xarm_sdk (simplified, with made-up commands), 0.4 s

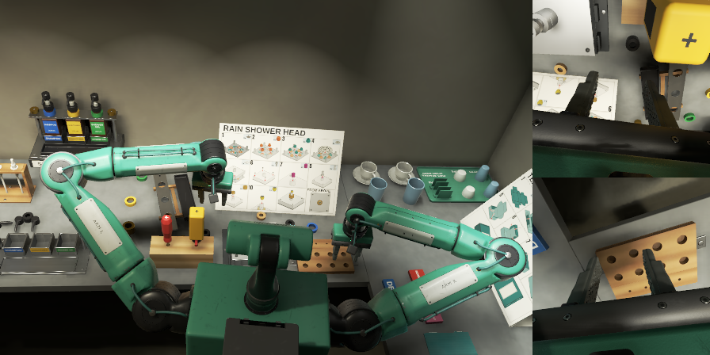R 342 -251 115, 1 0 -100, 0 100 0, 50. L 432 158 206, 17 -1 -98, 2 100 0, 54. Base. Camera -611 52 1306, 73 -3 -69, 5 -99 9
right.set_servo_cartesian([341.6, -250.9, 115.2, 179.9, 0.4, -179.9])
right.set_gripper_position(387)
left.set_servo_cartesian([432.1, 157.9, 206.0, -179.9, 10.0, 178.8])
left.set_gripper_position(416)
base.move(0.0, 0.0, 0.0)

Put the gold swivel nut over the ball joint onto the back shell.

right.set_servo_cartesian([341.7, -251.0, 115.4, 180.0, 0.4, -179.9])
left.set_servo_cartesian([440.9, 263.0, 206.3, -179.9, 7.2, 181.0])
